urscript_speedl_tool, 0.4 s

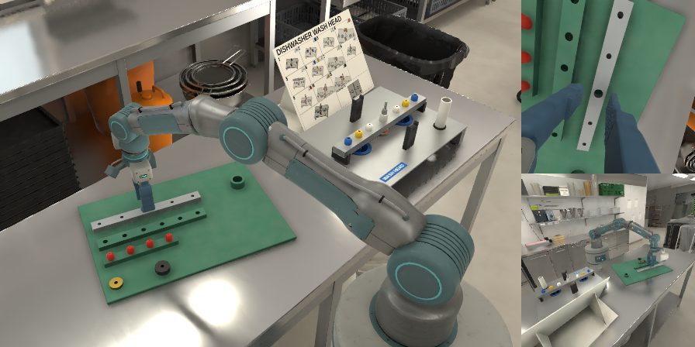R -311 978 1071, -2 100 5, -42 -5 91, 40. Base. Camera 1041, 0 64 77, 100 -1 0

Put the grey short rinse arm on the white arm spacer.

speedl(in_tool([-0.003, -0.006, 0.072, 0.00, 0.00, -0.02]), a=5)
rq_move(142)
set_base([0.000, 0.000, 0.000])
